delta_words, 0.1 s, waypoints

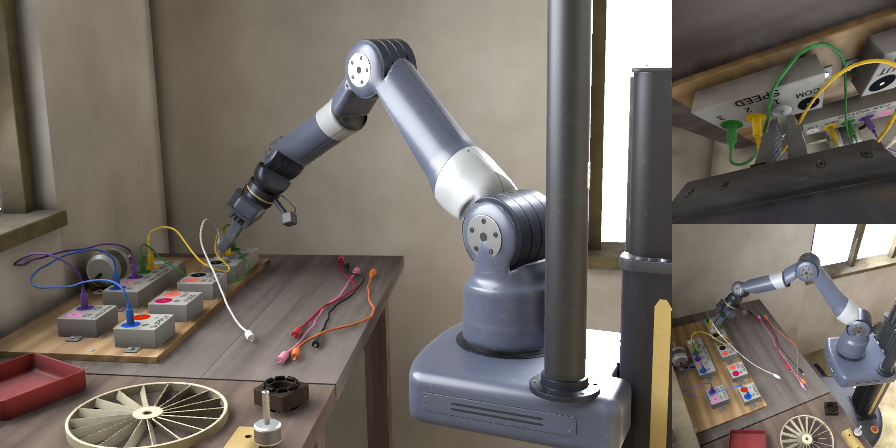R -243 384 1704, -60 79 13, -20 0 -98, 10. Base. Camera 458, -1 20 98, 100 4 0

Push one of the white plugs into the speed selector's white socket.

R right 2 down 23 near 1 tipright 1 close 10 B501500501
